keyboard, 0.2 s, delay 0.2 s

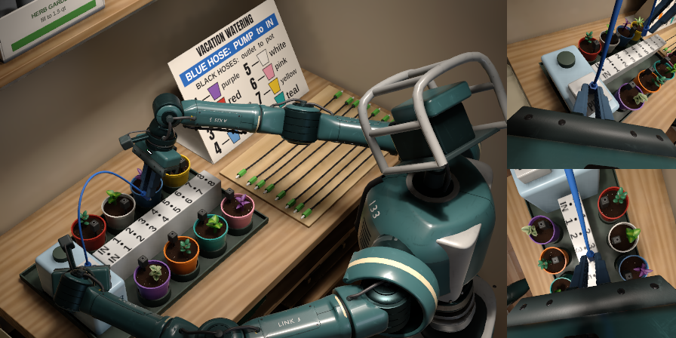R -234 1311 1297, -26 94 -23, -68 -2 73, 13. L -341 1331 1073, -7 65 76, 100 0 10, 13. Base. Camera 1488, 0 69 72, 100 -1 0

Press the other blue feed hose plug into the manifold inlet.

R> x13 L> a1 f2 s2 i2 x13
